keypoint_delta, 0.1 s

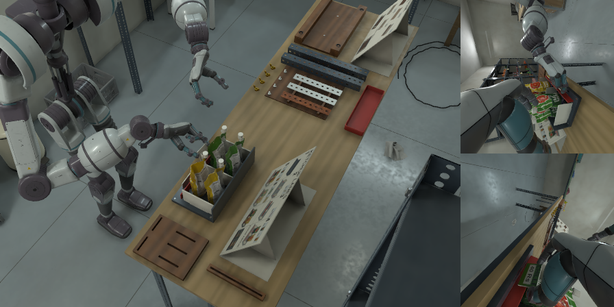R -133 1450 1095, 77 37 -52, 52 10 85, 34, tips 22 20 153, 21 95 155, 9 56 79. L -69 1295 1246, 67 58 -46, 57 0 82, 89, tips 21 -3 153, 30 -113 154, 6 -113 154. Base. Camera 1499, -1 81 59, 100 1 0

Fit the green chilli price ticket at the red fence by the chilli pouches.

R503503499506505512490502487t501517497i502483497m500499501 L500500500498501496503501504t500500500i500500500m500500500 B500500500
